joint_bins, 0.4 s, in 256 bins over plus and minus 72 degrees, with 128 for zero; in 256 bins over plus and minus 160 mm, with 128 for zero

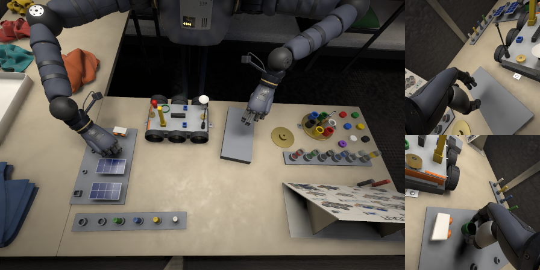R joints 85 59 -103 82 118 -44 -49, 583 -305 36, 0 -1 -100, 55 83 0, 16, tips 15 24 124, 16 66 125, 6 44 71, -10 40 63, -21 40 56. L joints 116 64 -123 127 66 -47 47, 479 210 134, 0 -1 -100, -91 42 0, 32, tips 15 -23 124, 24 -70 125, 6 -70 125, -10 -40 66, -21 -39 60. Torso joints 702. Base. Camera 883 -7 744, -46 6 -89, 1 100 6

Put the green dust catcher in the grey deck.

130 128 128 129 128 126 129 1 128 128 127 128 128 128 128 128 125 128 128 125 128 128 126 128 128 128 128 128 128 128 85 128 128 128 128 128 128 128 128 128 128 128 128 128 128 128 127 128 128 128
